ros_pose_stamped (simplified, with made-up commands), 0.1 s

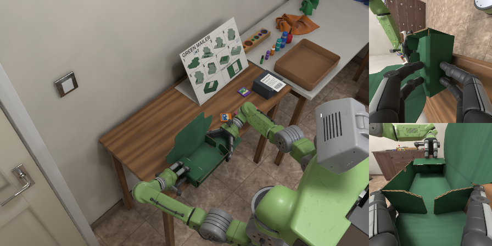R 520 -103 811, -1 97 -22, 100 1 0, 126, tips 18 -88 139, 18 91 139, -18 90 139, -18 -80 144. L 524 100 842, 0 -87 -48, 0 48 -87, 31, tips 19 26 147, 18 -21 145, -18 -21 145, -18 29 147. Base. Camera -10 659 2182, 42 -45 -79, -72 -69 0
right_pose: {position: {x: 0.5202, y: -0.1033, z: 0.8110}, orientation: {x: -0.552, y: -0.555, z: -0.438, w: 0.443}}
right_gripper: {position: 0.1261}
right_thumb: {thumb_x: 0.0183, thumb_y: -0.0883, thumb_z: 0.1385}
right_index: {index_x: 0.0184, index_y: 0.0907, index_z: 0.1389}
right_middle: {middle_x: -0.0184, middle_y: 0.0902, middle_z: 0.1392}
right_ring: {ring_x: -0.0184, ring_y: -0.0802, ring_z: 0.1439}
left_pose: {position: {x: 0.5239, y: 0.1004, z: 0.8422}, orientation: {x: 0.002, y: -0.862, z: 0.508, w: 0.001}}
left_gripper: {position: 0.0315}
left_thumb: {thumb_x: 0.0185, thumb_y: 0.0262, thumb_z: 0.1466}
left_index: {index_x: 0.0184, index_y: -0.0213, index_z: 0.1452}
left_middle: {middle_x: -0.0184, middle_y: -0.0214, middle_z: 0.1453}
left_ring: {ring_x: -0.0184, ring_y: 0.0287, ring_z: 0.1472}
base: {forward: 0.0000, left: 0.0000, turn_left: 0.000}

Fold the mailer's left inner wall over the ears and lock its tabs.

right_pose: {position: {x: 0.5200, y: -0.1033, z: 0.8111}, orientation: {x: -0.553, y: -0.554, z: -0.438, w: 0.442}}
right_thumb: {thumb_x: 0.0183, thumb_y: -0.0913, thumb_z: 0.1365}
right_index: {index_x: 0.0184, index_y: 0.0929, index_z: 0.1377}
right_middle: {middle_x: -0.0184, middle_y: 0.0911, middle_z: 0.1385}
right_ring: {ring_x: -0.0184, ring_y: -0.0812, ring_z: 0.1429}
left_pose: {position: {x: 0.5111, y: 0.0963, z: 0.8377}, orientation: {x: 0.003, y: -0.884, z: 0.467, w: 0.003}}
left_gripper: {position: 0.0339}
left_thumb: {thumb_x: 0.0185, thumb_y: 0.0257, thumb_z: 0.1466}
left_index: {index_x: 0.0184, index_y: -0.0247, index_z: 0.1464}
left_middle: {middle_x: -0.0184, middle_y: -0.0246, middle_z: 0.1462}
left_ring: {ring_x: -0.0184, ring_y: 0.0277, ring_z: 0.1472}
